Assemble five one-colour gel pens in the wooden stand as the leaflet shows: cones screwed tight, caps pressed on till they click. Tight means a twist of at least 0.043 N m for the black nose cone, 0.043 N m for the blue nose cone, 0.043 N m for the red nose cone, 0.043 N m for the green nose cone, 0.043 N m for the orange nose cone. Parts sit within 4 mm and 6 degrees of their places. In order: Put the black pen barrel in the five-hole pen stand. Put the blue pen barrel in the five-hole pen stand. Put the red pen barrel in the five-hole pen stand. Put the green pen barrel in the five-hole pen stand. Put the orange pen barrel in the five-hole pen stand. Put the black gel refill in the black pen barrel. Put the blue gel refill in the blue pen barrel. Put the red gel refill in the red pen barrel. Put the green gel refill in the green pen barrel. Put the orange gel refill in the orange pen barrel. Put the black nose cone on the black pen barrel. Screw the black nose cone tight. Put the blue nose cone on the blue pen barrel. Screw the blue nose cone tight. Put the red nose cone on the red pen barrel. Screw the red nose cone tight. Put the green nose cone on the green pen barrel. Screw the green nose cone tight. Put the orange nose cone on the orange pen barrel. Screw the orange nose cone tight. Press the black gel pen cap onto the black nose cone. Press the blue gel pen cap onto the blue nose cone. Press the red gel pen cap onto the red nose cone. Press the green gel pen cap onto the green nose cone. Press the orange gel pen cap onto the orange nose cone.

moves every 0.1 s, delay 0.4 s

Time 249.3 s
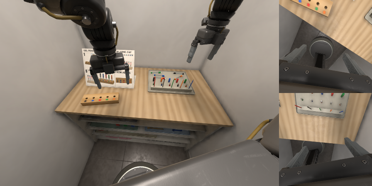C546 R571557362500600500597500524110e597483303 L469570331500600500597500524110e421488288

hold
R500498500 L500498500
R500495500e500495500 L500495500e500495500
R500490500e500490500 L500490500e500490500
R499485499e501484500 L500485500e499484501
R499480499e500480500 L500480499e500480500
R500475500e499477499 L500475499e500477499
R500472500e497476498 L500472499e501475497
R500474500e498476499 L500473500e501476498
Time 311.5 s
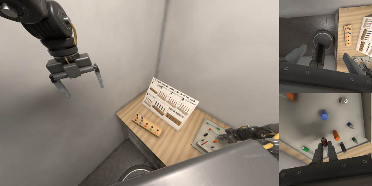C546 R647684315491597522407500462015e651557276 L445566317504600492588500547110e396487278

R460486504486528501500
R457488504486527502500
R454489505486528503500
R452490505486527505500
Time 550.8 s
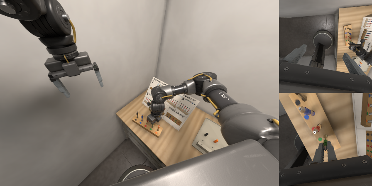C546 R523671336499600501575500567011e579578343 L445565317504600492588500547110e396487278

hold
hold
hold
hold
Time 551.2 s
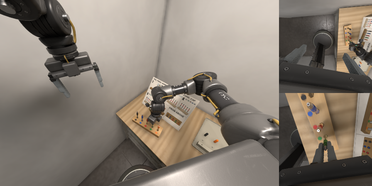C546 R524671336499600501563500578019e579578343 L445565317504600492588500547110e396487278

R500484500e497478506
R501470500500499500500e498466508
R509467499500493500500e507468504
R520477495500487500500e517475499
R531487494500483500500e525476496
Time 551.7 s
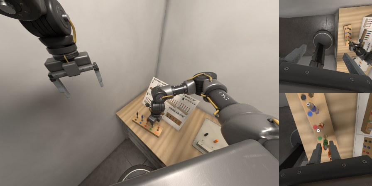C546 R524671336499600501563500578024e579578343 L445565317504600492588500547110e396487278

R539495493500481500500
R544500492499480500500
R546503490499480499500
R547505489500480499500
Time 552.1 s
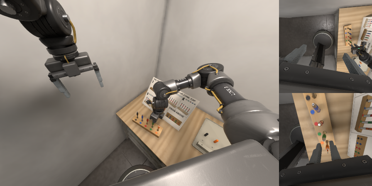C546 R527660335499600501556500583024e582566344 L445565317504600492588500547110e397487278

R547507487500480500500
R548508486500480500500
R549509485500480500500e545500467
R551510484500479500500
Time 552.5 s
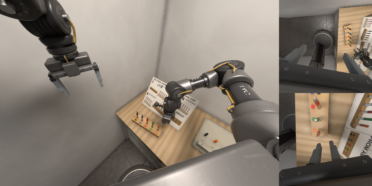C546 R546659331499600500528500596024e603562337 L445565317504600492588500547110e396487278

R550510484500479500505
R550511482500480499500
R550511481500480499500
R550511479500480500497
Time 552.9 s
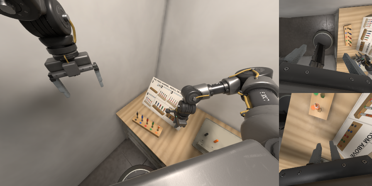C546 R566663326499600500500500600024e622563323 L445565317504600492588500547110e396487278

R550511478500479500500
R550511475501479500500
R550511474501479500500
R549510474500480500500
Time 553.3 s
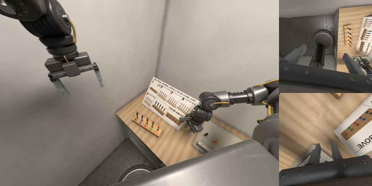C546 R586667318499600500471500596029e638563304 L445565317504600492588500547110e396487278

R549509473500480500500
R549509471500479500500
R548509470500479500505
R547508470501479500500
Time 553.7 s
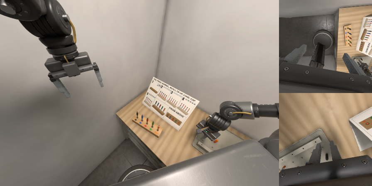C546 R607672308499600500445500584026e648560283 L445565317504600492588500547110e396487278

R546508469501480500500
R546507468500480499497e502488480
R545507467500479499500e501488487
R543506469501479500500e500488494
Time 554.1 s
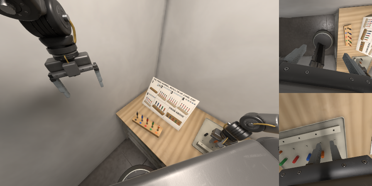C546 R627676296499600499424500565031e653555267 L445565317504600492588500547110e396487278

R543506468501480500500e500492499
R541507468500480500500e499496508
R540507469500480500500e498500517
R537509470500479500500e497507521
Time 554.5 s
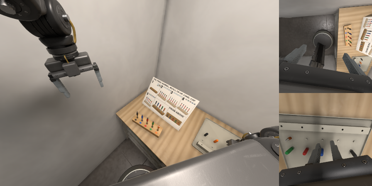C546 R645679283500600500408500540028e653550261 L445565317504600492588500547110e396487278

R532509474500480499500e496513519
R523511480500483499500e498518516
R515511487501488500500e498518513
R507507494501493500500
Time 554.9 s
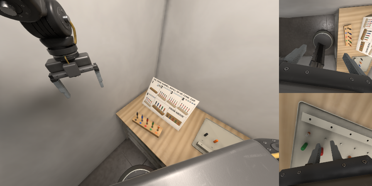C546 R662682271499600500401499513028e653551267 L445566317504600492588500547110e396487279

hold
hold
hold
R499508500
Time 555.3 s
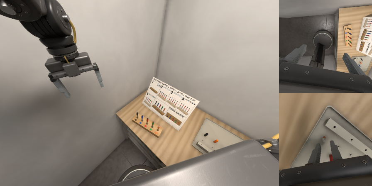C546 R671686263499600500400500491028e652557272 L445565317504600492588500547110e396487278

R500517500
R500522500
R500520500
R499515499e497515502
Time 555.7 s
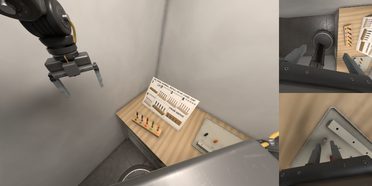C546 R671686263500600500401500489028e652557272 L445565317504600492588500547110e396487278

R499508499
R500503498
hold
hold
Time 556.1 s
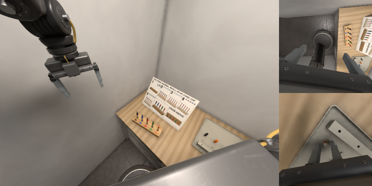C546 R670695263500600500401500490028e650567275 L445565317504600492588500547110e396487278

R501499500500500500480
hold
hold
hold
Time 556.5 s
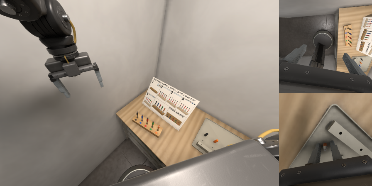C546 R671696263500600500401500490028e650568275 L445565317504600492588500547110e396487278

R499500500
hold
R500500500500500500497
R500500500500500500497
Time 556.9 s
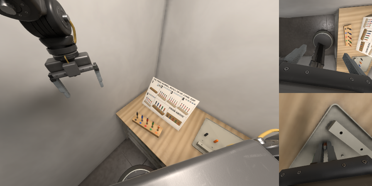C546 R671696263500600500401500490011e650568275 L445565317504600492588500547110e396487278

R500500500500500500497
R499500500500500500497
R500500500500500500497
R500500500500500500497
R500500500500500500497
R500500500500500500497
R500500500500500500497
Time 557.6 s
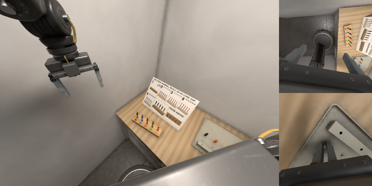C546 R671696263500600500401500490011e650568275 L445565317504600492588500547110e396487278

R500500500500500500497
R499495500500500500497
R499487500500500500497
R494480504500497500505
R483478511500490500500
R470480519500484500500
R459483527500480500500
R453488530499479500500
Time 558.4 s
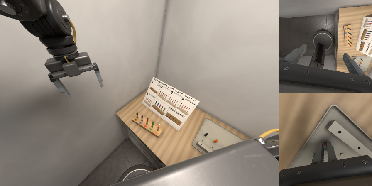C546 R670693263500600500401500489011e650565275 L445565317504600492588500547110e396487278

R451491531499478500500
R451492530500478501500
R449493530500478501500
R449494529500478500500
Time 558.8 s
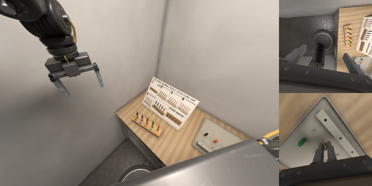C546 R655685273500600500407501463011e652552272 L445565317504600492588500547110e396487278

R449494529500477500500
R449494528500476500500
R449495527500476500500
R449495527500476500500
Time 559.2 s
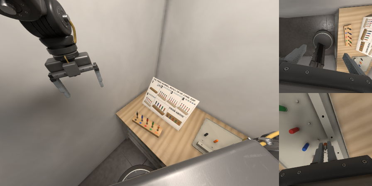C546 R637682284500600500421500439011e651551273 L445565317504600492588500547110e396487278

R448494526499476500500
R447493526499475500500
R447492526500474500500
R447491524500474500500
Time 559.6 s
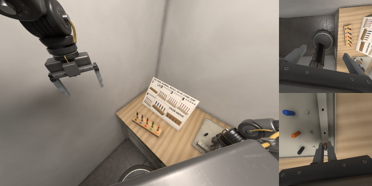C546 R614679297500600501449501414011e650560280 L445565317504600492588500547110e396487278

R447490523500473500500
R447489523500473500500e466528546
R447488522500473500500e460523549
R447487521500473499500e455513554
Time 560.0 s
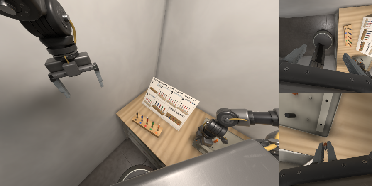C546 R595677306500600500479500402011e645570288 L445565317504600492588500547110e396487278

R447486520500473499500e450501556
R446484520500473500500e447489556
R446482518499473500500e443479554
R448481516499474500500e440472548
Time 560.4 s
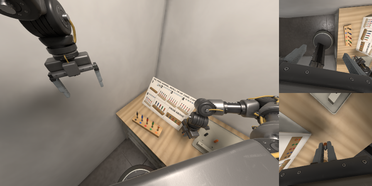C546 R571671316499600500521500402011e628582311 L445565317504600492588500547110e396487278

R448479516500474500500e438465543
R455484514500477500500e447468532
R465491511500481500500e458480520
R478498506500487500500e474493510
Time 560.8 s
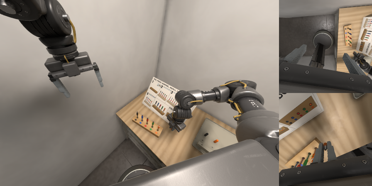C546 R549664324500600500556500417011e605575333 L445565317504600492588500547110e396487278

R490500502
hold
hold
hold
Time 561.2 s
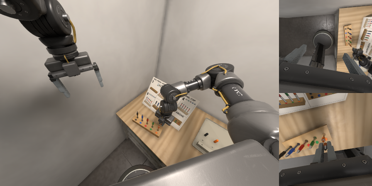C546 R535660328500600500576500435011e590567342 L445565317504600492588500547110e397487278

R501506500
R501513501
R501517501
R501517501
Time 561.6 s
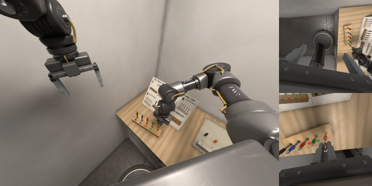C546 R534660329500600500577500437011e587566343 L445565317504600492588500547110e396487278

R501514500
R500509500
R499505499
R499503499
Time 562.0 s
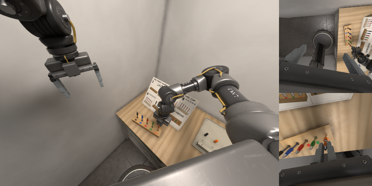C546 R534666329500600500577500437011e587571342 L445565317504600492588500547110e396487278

R500502500
hold
hold
R500501500500522500500
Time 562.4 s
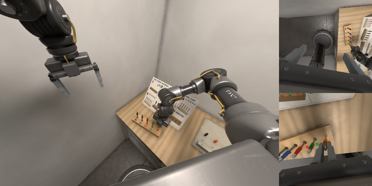C546 R534669329500600500577500437011e587573342 L445565317504600492588500547110e396487278

R500501500500545500500
R500501500500557500500e500504499
R501501500500559499500
R501501500500559499500
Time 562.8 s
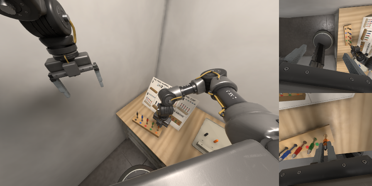C546 R534669329500600500571500429011e587573342 L445565317504600492588500547110e396487278

R500501500500559500500
R500501500500558500500
R501501499500558499500e496496502
R501501499500559499500e495491504
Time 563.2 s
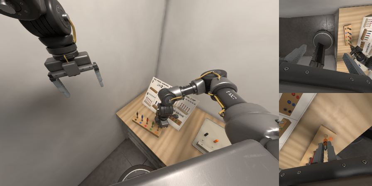C546 R534669329500600500498500400011e588575341 L445565317504600492588500547110e396487278

R500501500500558500500
R500501500500559500500
R500501500500559500500
R501501500500558500500
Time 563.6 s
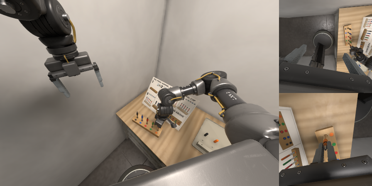C546 R534669329500600500433500426011e588576341 L445565317504600492588500547110e396487278

R500501500500558500500e498498501
R500501500500558499500e496492504
R500501500500558499500
R500501500500559500500
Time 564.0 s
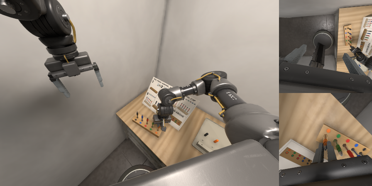C546 R534669329500600500400500500011e588576341 L445565317504600492588500547110e396487278

R501501500500558500500e503504498
R501501500500558500500
R500501500500557500500
R500501500500558500500e499498501
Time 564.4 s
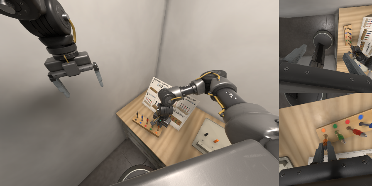C546 R534669329500600500431500573011e588575341 L445565317504600492588500547110e397487278

R500501500500558500500e497493503
R500501500499559500500
R500501500499555500500
R501501500500536500500
